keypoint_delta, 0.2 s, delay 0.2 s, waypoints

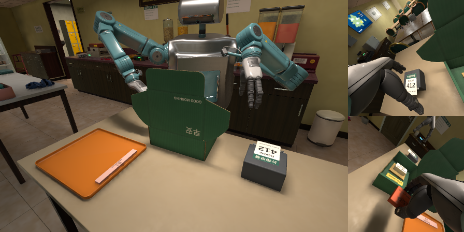R -139 323 724, -1 100 0, 77 1 -63, 43, tips 15 16 125, 21 73 125, 4 74 125. L 252 220 564, 0 100 0, 2 0 100, 96, tips 15 12 123, 21 -106 124, 4 -106 125. Base. Camera 458, -1 45 89, 100 3 0

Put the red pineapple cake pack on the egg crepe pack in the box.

R598505466508500483497499517t500510499i500493499m500496499 L500501499 B500499500
